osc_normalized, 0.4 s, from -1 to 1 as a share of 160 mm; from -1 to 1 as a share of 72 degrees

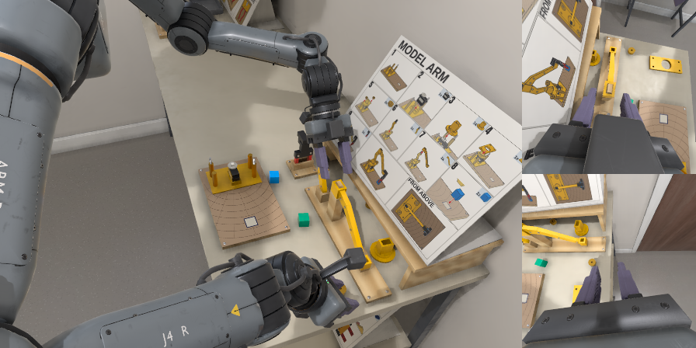R 375 -407 156, 63 12 -77, 19 -98 0, 32. L 501 -114 145, 1 -64 -77, -100 -1 0, 46. Base. Camera 140 -680 793, 21 67 -71, 95 -30 1

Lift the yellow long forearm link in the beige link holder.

[0.000, 0.000, 0.000, 0.000, 0.000, 0.000, 0.32, 0.005, -0.126, -0.152, 0.000, 0.001, 0.008, 0.02, 0.000, 0.000, 0.000]
